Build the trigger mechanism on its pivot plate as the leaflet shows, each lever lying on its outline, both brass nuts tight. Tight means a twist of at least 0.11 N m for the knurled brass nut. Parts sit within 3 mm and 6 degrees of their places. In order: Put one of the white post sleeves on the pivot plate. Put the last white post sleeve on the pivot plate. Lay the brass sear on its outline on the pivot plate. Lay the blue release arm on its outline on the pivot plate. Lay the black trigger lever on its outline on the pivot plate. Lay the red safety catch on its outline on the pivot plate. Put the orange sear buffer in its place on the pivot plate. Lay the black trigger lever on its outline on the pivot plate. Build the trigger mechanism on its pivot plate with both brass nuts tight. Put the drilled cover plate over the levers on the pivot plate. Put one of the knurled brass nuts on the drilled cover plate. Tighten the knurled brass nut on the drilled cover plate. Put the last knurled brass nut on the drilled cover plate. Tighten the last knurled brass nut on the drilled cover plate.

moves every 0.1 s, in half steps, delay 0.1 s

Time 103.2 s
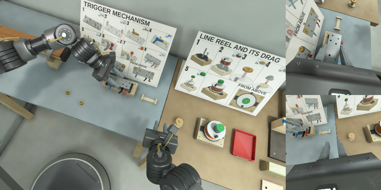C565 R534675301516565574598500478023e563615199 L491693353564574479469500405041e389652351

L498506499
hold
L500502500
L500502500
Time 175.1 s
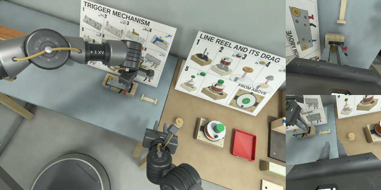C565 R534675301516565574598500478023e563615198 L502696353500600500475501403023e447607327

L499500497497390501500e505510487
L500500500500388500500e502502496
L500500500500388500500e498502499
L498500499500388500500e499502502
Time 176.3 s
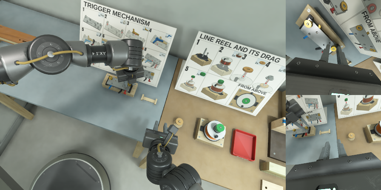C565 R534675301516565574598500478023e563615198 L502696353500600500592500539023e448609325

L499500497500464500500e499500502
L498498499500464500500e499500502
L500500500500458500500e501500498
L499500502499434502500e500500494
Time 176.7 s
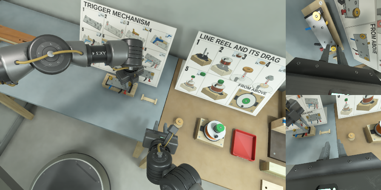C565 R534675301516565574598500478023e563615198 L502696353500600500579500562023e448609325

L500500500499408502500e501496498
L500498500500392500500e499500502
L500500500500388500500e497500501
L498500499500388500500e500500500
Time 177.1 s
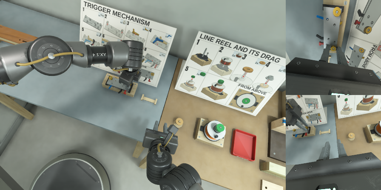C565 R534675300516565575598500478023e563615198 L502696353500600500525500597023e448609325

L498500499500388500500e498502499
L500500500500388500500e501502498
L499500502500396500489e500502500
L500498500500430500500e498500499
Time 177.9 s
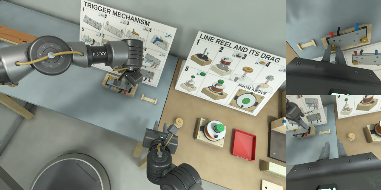C565 R534675301516565574598500478023e563615198 L502696353500600500432500574016e448608326

L498500499500500500495
hold
hold
hold
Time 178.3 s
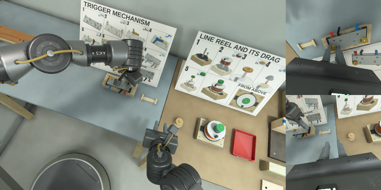C565 R534675301516565574598500478023e563615198 L502696353500600500432500573016e448608326

L500500500500544500500
L500502500500588500500
L500502500500612500500
L498502499500612500500
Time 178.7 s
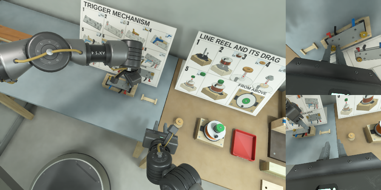C565 R534675300516565575598500478023e563615198 L502696353500600500465500594016e447605328

L498502499500610500500e499488508
L498502499500606500500
L498502499500584500500e501504498
L498502499500556500500
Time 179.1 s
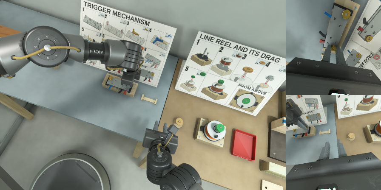C565 R534675301516565574598500478023e563615198 L502696353501600500544500590016e446603329

L498502499500540500500
L498502499500536500500
L498502499500536500500e501508498
L498502499500540500500
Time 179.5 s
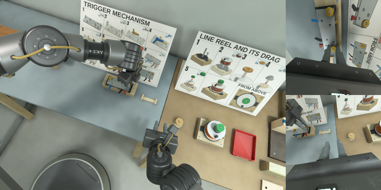C565 R534675301516565574598500478023e563615198 L502696353501600500567500574016e446603329

L500502500500564500500e502506496
L498502499500592500500e501504498
L498502499500608500500
L497502501500610500500e502500501
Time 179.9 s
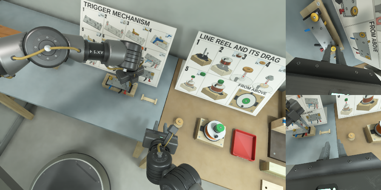C565 R534675301516565574598500478023e563615198 L502696353500600500594500535016e446603329

L497502501500612500500e503508497
L497502501500610500500e502508496
L498502499501610498500e499502502
L498502499501608498500
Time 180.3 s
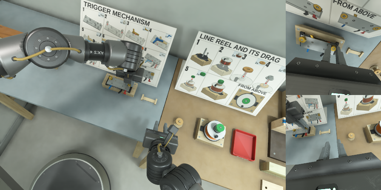C565 R534675300516565575598500478023e563615198 L502696353500600500586500450016e446603329

L497502501500582500500e500500500
L497502501500554500500
L497502501500540500500e500510500
L497502501500536500500
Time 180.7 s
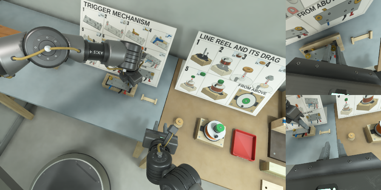C565 R534675300516565575598500478023e563615198 L502696353500600500557500418016e446603329

L497502501500536500500
L497502501500540500500e502500501
L497502501500566500500e501504498
L497502501502592501500e502504496
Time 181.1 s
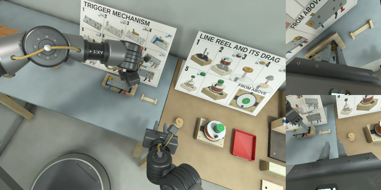C565 R534675300516565575598500478023e563615198 L502696353500600500531500405016e446603329

L497502501502608501500e501500498
L497502501500610500500e500500500
L497502501500610500500e499500502
L497502501500604500515e498504499
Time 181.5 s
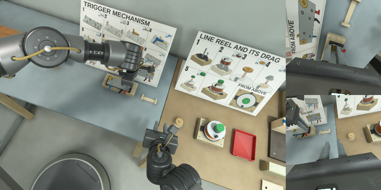C565 R534675300516565575598500478023e563615198 L502696353500600500459500409016e446603329

L497502501500568500507
L497502501500524500500
L499500502500464500500
L502498501500416500500
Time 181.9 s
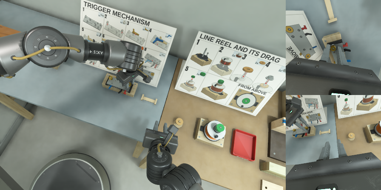C565 R534675301516565574598500478023e563615198 L502696353500600500433500426023e446603329

L500500500500392500500e509536478
L498500499499388502500e510530476
L498500499499386502500e508516482
L500498500500386500500e504504495
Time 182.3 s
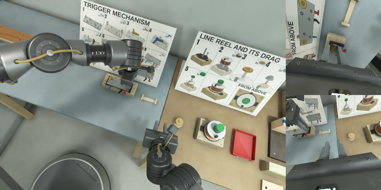C565 R534675301516565574598500478023e563615198 L502696353500600500504500400023e448609325

L500500500500388500500e500500500
L498500499500388500500e501500503
L498500499499390502500e500498500
L500500500500388500500e499500502
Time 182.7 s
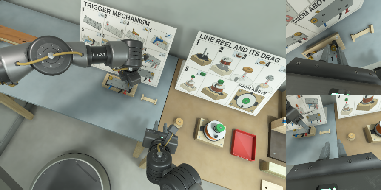C565 R534675301516565574598500478023e563615198 L502696352500600500566500425023e448609325

L499500502500388500500e503504499
L500500500500388500500e500500500
L498500499499390502500e500496500
L500500500499388502500e498496499
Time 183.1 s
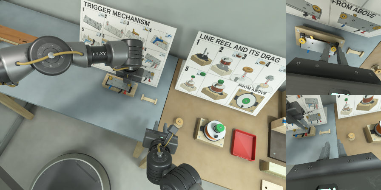C565 R534675301516565574598500478023e563615198 L502696353500600500600500494023e448609325

L500500500500388500500e499500502
L500500500500388500500e500502500
L497500501500388500500e500504500
L498500499500388500500e500502500
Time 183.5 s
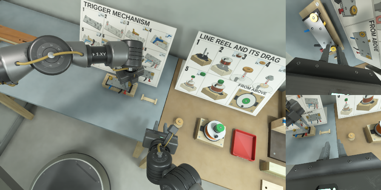C565 R534675301516565574598500478023e563615198 L502696353500600500575500566023e448609325

L500498500500386500500e499498502
L500498500499388502500e502496496
L500500500499388502500e500500494
L500500500500388500500e500500500
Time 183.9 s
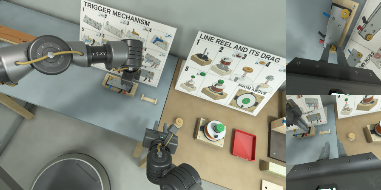C565 R534675301516565574598500478023e563615198 L502696353500600500507500600023e448609325

L500500500500388500500e497498503
L497500501500396500489e499502502
L498500499500430500500
L500500500500476500500
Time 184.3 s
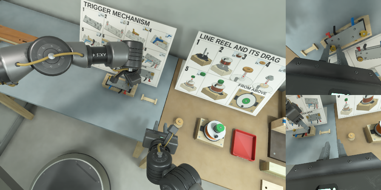C565 R534675301516565574598500478023e563615198 L502696353500600500434500575017e448609325

L500500500500538500500
L500500500500584500500
L500500500500608500494
L498500499500612500500
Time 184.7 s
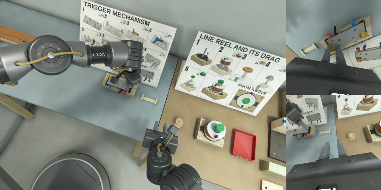C565 R534675301516565575598500478023e563615198 L502696353500600500465500593016e447606327

L498500499500612500500
L498500499500612500500e498490506
L500500500500612500500e501500498
L500500500500612500500e503504497
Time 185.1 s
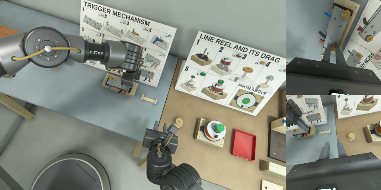C565 R534675301516565574598500478023e563615198 L502696353500600500541500591016e446603329

L500500500500610500500e501500498
L500500500500608500500e500500500
L500500500500582500500
L498500499500556500500e500502500
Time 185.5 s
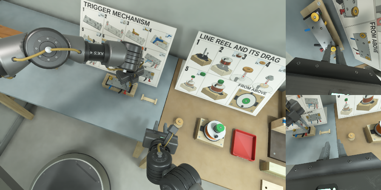C565 R534675301516565574598500478023e563615199 L502696353500600500592500538016e447603329

L498500499500542500500
L498500499500538500500e500502500
L498500499500536500500
L498500499498540499500e499502502
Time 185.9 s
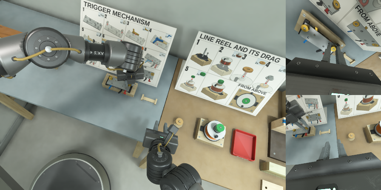C565 R534675301516565574598500478023e563615198 L502696353500600500600500509016e447603329

L498500499498566499500e499502502
L498500499500592500500e500500500
L498500499500608500500e500496500
L498500499500612500500e500500500
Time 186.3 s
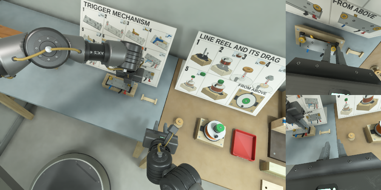C565 R534675301516565574598500478023e563615198 L502696353500600500587500450016e447603329

L498500499500612500500e500502500
L498500499500612500500e500500500
L497500501500612500500e500498500
L497500501500612500500e500500500
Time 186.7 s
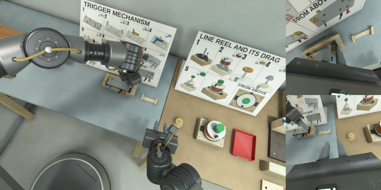C565 R534675301516565574598500479023e563615198 L502696353500600500535500406016e447603329

L497500501500612500500e500500500
L497498501500612500500e499500502
L497498501500610500500e498502499
L497498501500604500500e498502499
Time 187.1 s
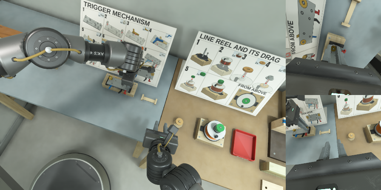C565 R534675301516565574598500478023e563615198 L502696353500600500450500414016e447603329

L497498501500568500500
hold
hold
L498500499500500500500
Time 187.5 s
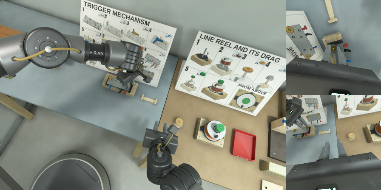C565 R534675301516565574598500478023e563615198 L502696353500600500426500433016e446603329

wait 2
L497498501500500500515
L497498501500494500507
L497498501500458500500
L500498500500418500500
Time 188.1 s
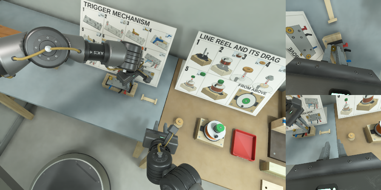C565 R534675301516565574598500478023e563615198 L502696353500600500433500426023e446603329

L500500500500396500500
L500502500500392500500
L500500500500392500500e508522482
L499500497499392502500e505506489
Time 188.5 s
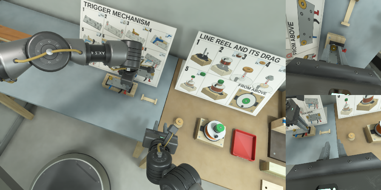C565 R534675301516565574598500478023e563615198 L502696353500600500492500400023e448608326

L498500499500392500500e503502499
L498500499500392500500e499500502
L498500499500392500500e500502500
L499500502500390500500e500502500
